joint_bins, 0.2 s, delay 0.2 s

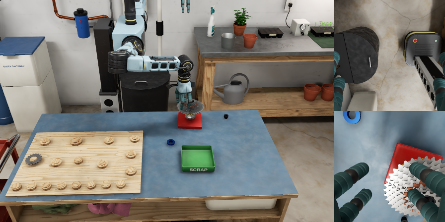R joints 38 109 -41 120 102 -82 -87, 341 -440 175, 0 -1 -100, -24 97 -1, 46, tips 19 -31 130, 19 31 131, -19 31 130, -19 -31 131. L joints 5 134 7 92 134 -98 96, 382 422 398, 0 0 -100, 0 -100 0, 112, tips 19 66 131, 19 -66 131, -19 -66 131, -19 66 131. Torso joints 755. Base. Camera 262 -1739 1031, 0 82 -57, 100 0 0

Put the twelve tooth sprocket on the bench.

131 101 134 128 113 108 157 107 128 128 128 128 128 128 128 128 128 128 128 128 129 128 127 129 128 128 128 255 128 128 128 128 128 128 128 128 128 128 128 128 128 128 128 128
